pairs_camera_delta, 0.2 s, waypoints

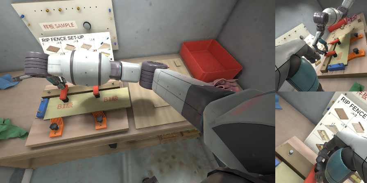R -430 -43 680, -2 60 80, -38 -74 55, 22, tips 20 37 153, 34 80 154, 8 79 153. L -710 94 443, 26 37 89, -71 70 -9, 119, tips 21 14 152, 30 -130 154, 6 -130 154. Base. Head -27 54. Camera 654, 0 -59 -81

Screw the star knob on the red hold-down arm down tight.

R: position x=-1 y=+1 z=+0 rotation rx=+0.5 ry=+3.8 rz=+3.4 grip=+1 thumb thumb_x=+1 thumb_y=+1 thumb_z=+0 index index_x=+0 index_y=+1 index_z=+0 middle middle_x=+0 middle_y=+1 middle_z=+0 | L: position x=-1 y=+0 z=+0 index index_x=+0 index_y=+0 index_z=+0 middle middle_x=+0 middle_y=+0 middle_z=+0 | base forward=+0 left=+0 turn_left=+0.0 | head pan=+0.1 tilt=+0.0
